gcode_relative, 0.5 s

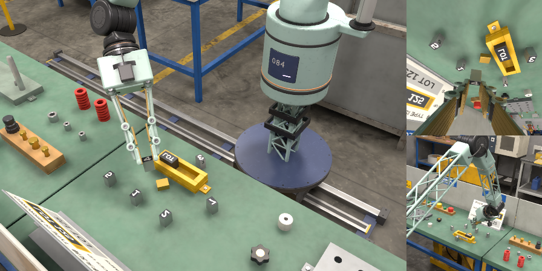R 893 40 118, 39 61 -69, -81 58 5, 25. Camera 1288 555 735, -57 -48 -67, -63 78 -3

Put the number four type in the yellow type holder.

G91 G1 X-55.6 Y26.9 Z-3.1 A-1.1 B4.1 C28.3 S19.6
